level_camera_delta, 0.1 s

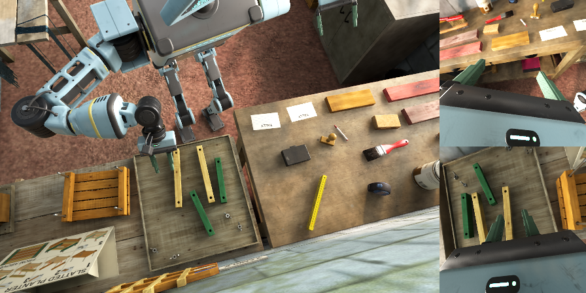R -156 832 215, 12 81 -57, -98 0 -20, 38. L 484 781 765, 26 58 -78, -92 39 -2, 110. Base. Camera 964, 3 94 33, 100 -3 0

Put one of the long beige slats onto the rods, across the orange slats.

R547514520500498500500 L500500500 B500500500
